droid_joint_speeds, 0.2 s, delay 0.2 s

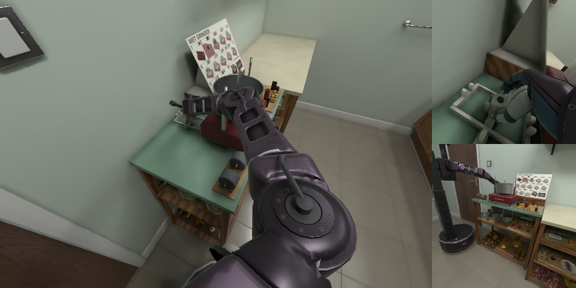R joints 80 50 -111 56 41 -44 122, 635 -481 874, 43 0 -90, 31 -94 14, 44, tips 13 11 104, 20 67 105, 6 67 105, -9 34 56, -18 33 50. Torso joints 671. Base. Head -49 48. Camera 103 -63 1391, 44 -50 -74, -75 -66 0

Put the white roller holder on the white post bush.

[0.03, 0.00, -0.08, 0.03, 0.01, 0.01, 0.05, 0.45, 0.000, 0.000, 0.000, 0.000, 0.000, 0.000, 0.000, 0.000, 0.000, 0.000, 0.000, 0.000, 0.000, 0.000, 0.000, 0.000, 0.000, 0.000, 0.00, 0.00, 0.00]
